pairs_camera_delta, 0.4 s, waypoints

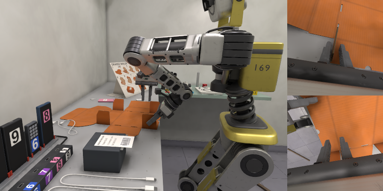R 14 15 967, -3 97 23, -98 -7 17, 24. L 30 122 865, -70 66 28, 18 -22 96, 21. Base. Camera 354, 2 -97 -23

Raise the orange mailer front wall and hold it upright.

R: position x=+0 y=+0 z=+0 | L: position x=+0 y=+1 z=-1 rotation rx=+0.5 ry=-0.3 rz=+1.3 grip=-10 | base forward=+0 left=+0 turn_left=+0.0
